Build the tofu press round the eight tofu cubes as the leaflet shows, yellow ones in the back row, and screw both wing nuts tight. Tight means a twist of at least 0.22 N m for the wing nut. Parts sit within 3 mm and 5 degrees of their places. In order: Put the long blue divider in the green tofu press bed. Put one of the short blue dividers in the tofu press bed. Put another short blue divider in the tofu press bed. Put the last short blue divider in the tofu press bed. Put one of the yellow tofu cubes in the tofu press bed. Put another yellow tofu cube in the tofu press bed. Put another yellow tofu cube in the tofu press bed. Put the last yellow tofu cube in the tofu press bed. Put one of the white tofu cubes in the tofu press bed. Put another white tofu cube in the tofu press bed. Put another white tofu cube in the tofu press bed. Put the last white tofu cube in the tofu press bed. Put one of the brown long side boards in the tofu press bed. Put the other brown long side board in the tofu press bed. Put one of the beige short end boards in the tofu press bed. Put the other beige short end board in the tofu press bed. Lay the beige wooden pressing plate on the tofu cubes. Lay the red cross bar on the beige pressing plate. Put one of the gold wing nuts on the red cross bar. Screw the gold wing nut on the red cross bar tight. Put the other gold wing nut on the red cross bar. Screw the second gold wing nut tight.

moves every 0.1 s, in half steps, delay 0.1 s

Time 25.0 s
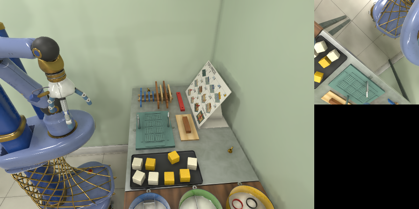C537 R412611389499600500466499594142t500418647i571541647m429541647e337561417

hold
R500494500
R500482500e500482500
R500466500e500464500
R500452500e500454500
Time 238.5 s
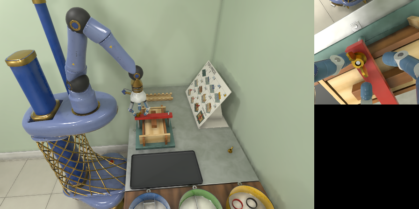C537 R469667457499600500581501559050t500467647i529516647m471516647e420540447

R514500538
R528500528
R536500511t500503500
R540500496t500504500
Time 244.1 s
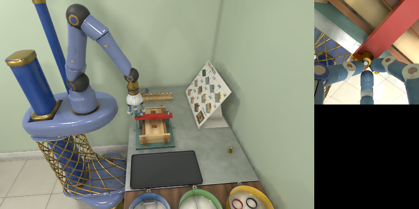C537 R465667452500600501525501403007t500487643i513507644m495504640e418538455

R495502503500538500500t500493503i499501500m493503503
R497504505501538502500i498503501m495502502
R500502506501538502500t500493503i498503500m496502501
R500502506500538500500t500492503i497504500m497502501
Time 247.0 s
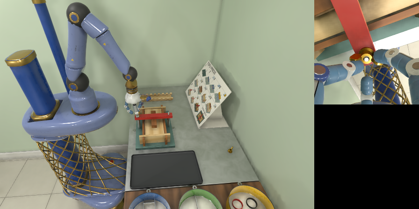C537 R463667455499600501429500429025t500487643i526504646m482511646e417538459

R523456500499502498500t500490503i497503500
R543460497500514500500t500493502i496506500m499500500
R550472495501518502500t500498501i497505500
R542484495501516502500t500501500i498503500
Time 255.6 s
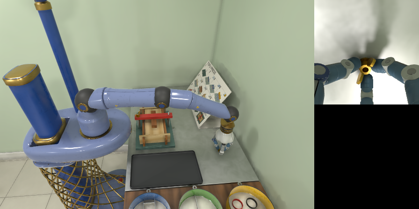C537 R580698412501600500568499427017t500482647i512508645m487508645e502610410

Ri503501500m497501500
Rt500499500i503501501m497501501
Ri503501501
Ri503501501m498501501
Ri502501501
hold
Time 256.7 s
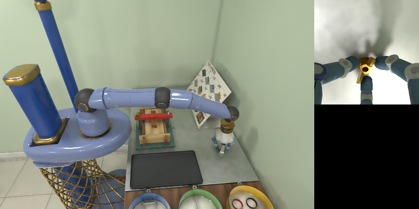C537 R580698412500600499567499426024t500480647i518510646m483510646e502611411

Rt500505500i496498500m504498500
Rt500505500i496497500m504498500
Rt500501500i496497500m504497500
Rt500499500i495497500m500499500
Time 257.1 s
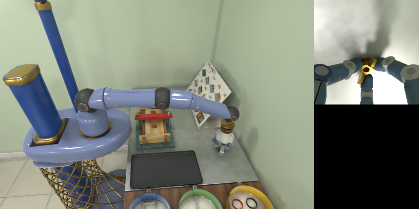C537 R580698412500600499567499426015t500485647i514508647m487508647e502611411

Ri495496499
Ri494496499
Rt500505498i496497498m505497498
Rt500511495i491495494m513493493
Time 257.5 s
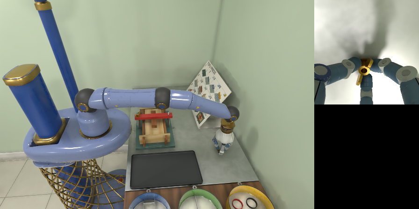C537 R580698412500600499567499426014t500483647i510506647m486508647e502611411

Rt500516492i486492490m519489489
hold
Rm516489490
Rt500513494m516488490
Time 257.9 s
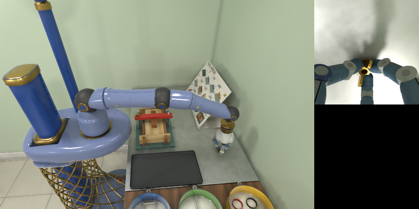C537 R580698412500600499567499426010t500486646i509505646m488508646e502611411

hold
hold
R500476500
R495452504500496500500
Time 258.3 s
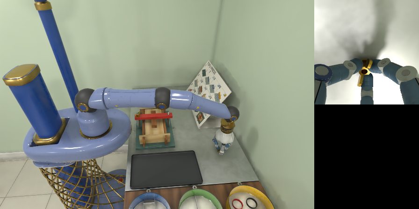C537 R580698412500600499567499426010t500486646i509505646m488508646e502611411

R470442521500476500500
R442448539500454500500e470382483
R423452550500438500500i485493490m517486488e462380483
R418456556500432500500t500515492i483492489m518485487e458396489
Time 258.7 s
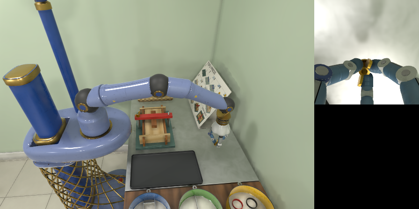C537 R572687417501600499582499442010t500486646i509505646m488507646e499594409

R416458556499430502500
R414458557499430502500
R416458556501430502500
R416458556501430502500
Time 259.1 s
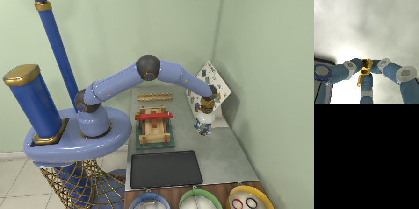C537 R555678428502600499599498488010t500486646i509505646m488507646e489574408

R417460558501430502500
R417460558501432502500
R416460556501432502500
R416458556501430502500e459458495
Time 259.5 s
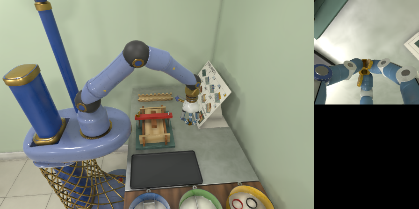C537 R538670440502600500593498537010t500486646i509505646m488507646e479561409

R416458556501430502500
R418460556501430502500
R420462555501432502500
R427468551501438502500
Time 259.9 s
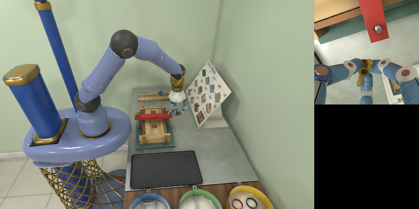C537 R520662452502600501564498577010t500486646i509505646m488507646e470552409

R451498534501460502500i484493490m518484487
R478526517501482502500
R495526505t499512494i487494493m516486489
Rt499510495i490496495m513488491
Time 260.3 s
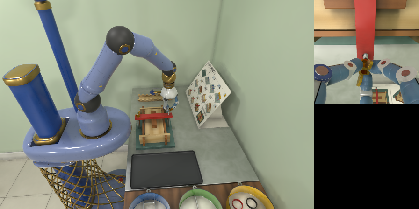C537 R512663457501600501543499590010t500486646i508506646m487507647e466549410

hold
Rt499511495i491496495m515487490
Rt499511495
R498504501
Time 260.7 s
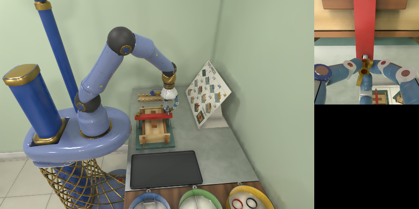C537 R512663457501600501544499590010t500485646i508506646m487506647e467550410

R497508503501498502500
R497510503
R498510501501500502500
R498508501
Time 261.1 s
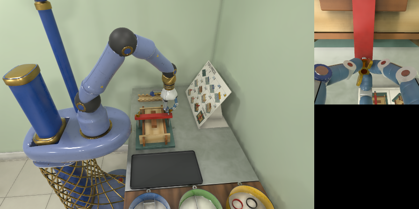C537 R511665458500600501543499590010t500485647i508506646m488506647e468550410

R498508501
R500510500
R500510500t499511494i492496495m515487489
R500510500
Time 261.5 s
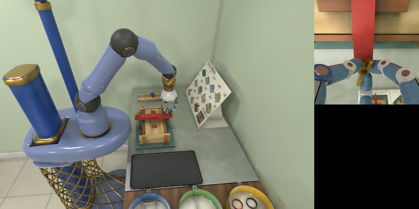C537 R511667458499600502543499590010t500485647i508506646m488506647e469551411

R500508500
R498506501t499512494m516487488
Rt499512495m515488490
R500500500t499514493i490495494m517487488
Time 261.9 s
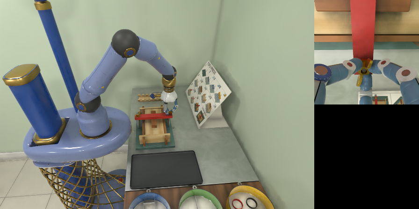C537 R511668458500600502543499590010t500485646i508505646m488506646e470552411

Rt499515493i489494494m518486488
Rt499515493m518486487
Rt499515493
Rt499514493
hold
R498500499t499510495i492496496m513490492
Rt500503499i498499499m504497498
Rt500499500i501500500m499500500
Rt500498500i501501500m499500500
R500500500t500498500i502501500m498500500
Rt500497500i502501500
Rt500494500i508504500m495502500
Rt500489500i513507500m488506499
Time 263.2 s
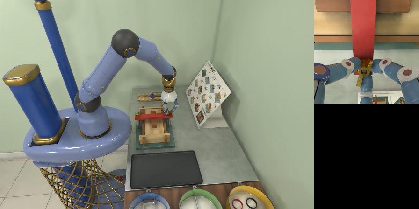C537 R511668458499600502543499590015t500482647i510507646m485508647e470552411

Rt500485500i517509500m483510499
Rt500489500m489507500
hold
Rt500499500
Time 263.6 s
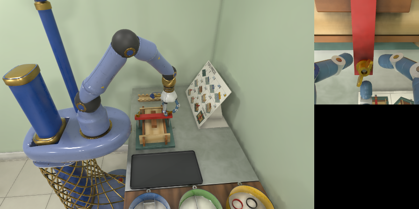C537 R511668458499600502543499590046t500468647i525515646m472516646e470552411

R501498502
R507492509
R509488516498500501500
R497492526496500501500
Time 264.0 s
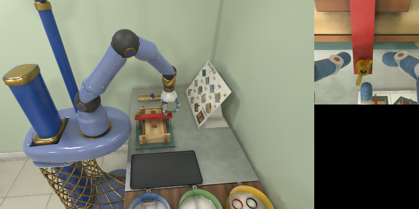C537 R511668458499600502543499590050t500467647i528516646m471517646e470552411

R486498531
R491498536498500499500
R506498536
R523500531
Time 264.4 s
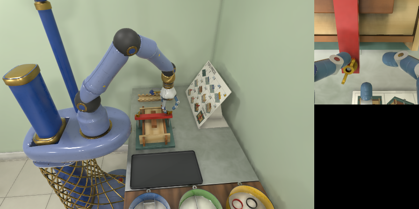C537 R510666464499600499543501590051t500466647i528517646m471517646e471552416

R533502520
R538502504t500504499
R537500485
R529500469t500504499
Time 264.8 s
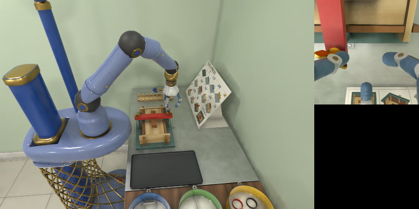C537 R516666469499600499543502590052t500465647i528517646m471517646e475556418

R514500459
R493502458
R478502465t500497500
R466500480t500495501
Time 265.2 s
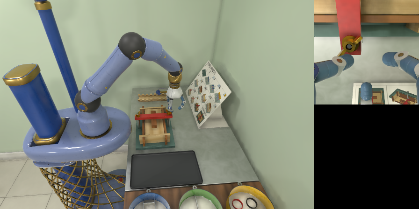C537 R519666462499600499543501590047t500472645i528517646m471517646e475555414

R460500497t500494501
R463500516t500494502
R473500530t500495501
R492500538t500497501
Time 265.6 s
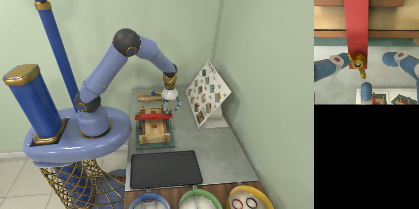C537 R512667461500600499543501590050t500467646i528517646m471517646e471552414

R508500537
R524500529t500502500e527522507
R536502517t500504499e527524501
R541502497t500506499
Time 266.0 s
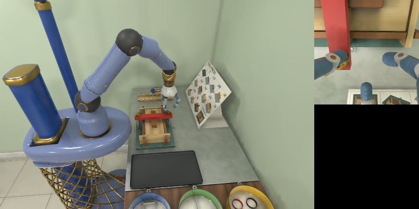C537 R512667468499600499543502590054t500461648i528517646m471517646e473554418

R538502479t500507499
R525502464
R510500460
R489500461
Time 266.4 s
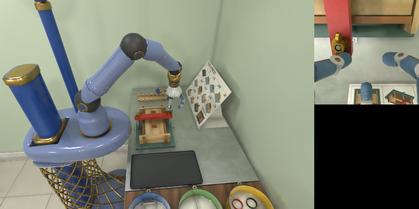C537 R519667466499600499544501590049t500470646i528517646m471517646e476557416

R474500468t500497501
R464502481t500495501
R459502501t500494501
R466500520t500494501
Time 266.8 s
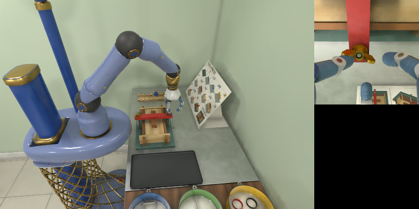C537 R515667460500600499543501590048t500471646i528517646m471517646e472554413

R478500533
R496500538
R512500536
R526500526
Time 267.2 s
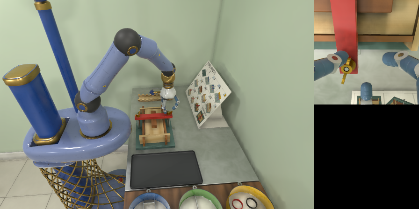C537 R511667465500600499543501590053t500463647i528517646m471517646e472553416

R537500513t500504499
R540500495t500506499
R539500477t500507499
R525502462
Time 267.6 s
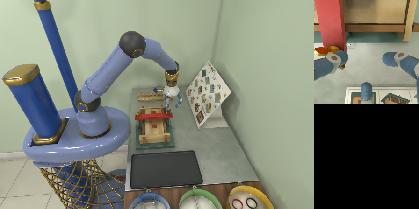C537 R516667469499600499544502590052t500464647i528517646m471517646e476556418

R505502457
R485500461
R471500471t500496501
R463500487t500495501
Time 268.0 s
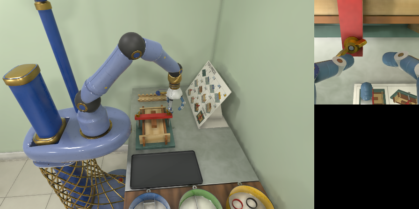C537 R518667462499600499543501590047t500472646i528517646m471517646e474555414

R460502505t500494501e487488497
R467500522t500494501e496496507
R480500533
R499500540
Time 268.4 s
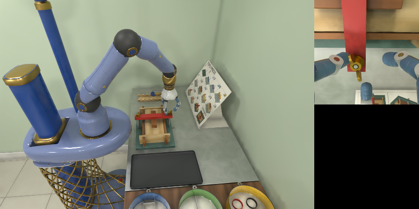C537 R511667462500600499543501590051t500466647i528517646m471517646e471552414

R516500537
R532500524t500503500
R538500508t500505499
R539500489t500506499
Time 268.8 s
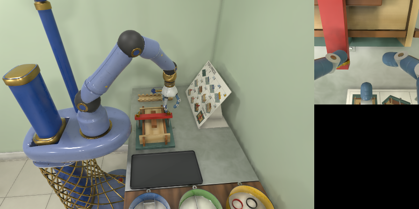C537 R513667469499600499543501590054t500462647i528517646m471517646e475555418

R538502473t500506499
R520502461
R501500458
R482500464
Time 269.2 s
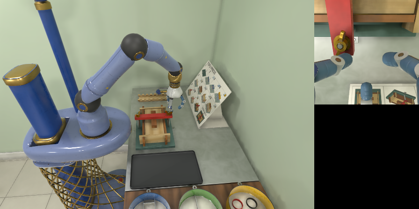C537 R519668465499600499544501590048t500471646i528517646m471517646e476557416

R472502473t500496501
R479500483t500495501
R490500494t500494501
Rt500495501
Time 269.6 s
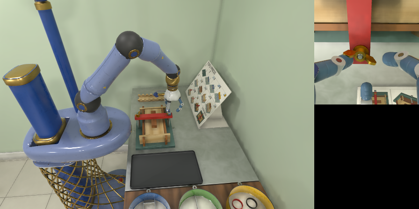C537 R516668459500600499543501590049t500470646i528517646m471517646e473554413

hold
R499498498501510502500t500502500i498499500m503499500
R498498492501548502500t500509500i493496500m508496500
R498498484501586502500
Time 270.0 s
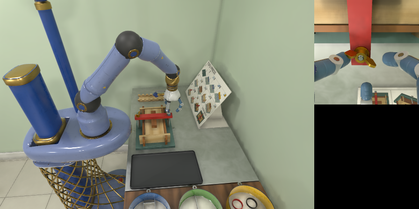C537 R515668459499600499545501589050t500467647i528516646m471516646e473554413

R495498483500604500500t500506498i492496498m507495498
R494500485500608500500t500514494i483490492m517490492e480484518
R490500488500608500500t500521490i475485486m525485486
R489500489500608500500t500520491i477487487m523487487
